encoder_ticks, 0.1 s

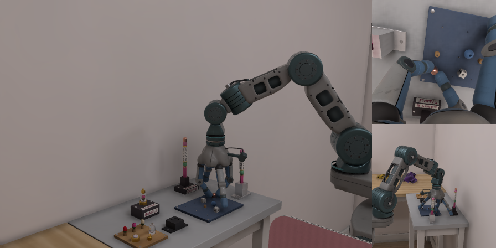R joints 13 -39 28 98 0 54 -20, 586 143 26, 0 0 -100, 69 73 0, 9, tips 0 -13 157, 112 0 148, 0 15 157, -112 0 148. Torso joints 520. Camera -74 1249 521, 56 -80 -21, -82 -57 1
2196,1599,2365,3165,2050,2665,1817,9,0,-13,157,112,0,148,0,15,157,-112,0,148,520

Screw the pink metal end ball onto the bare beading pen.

2196,1599,2362,3163,2050,2670,1814,0,0,-9,156,110,0,149,0,8,155,-110,0,149,520
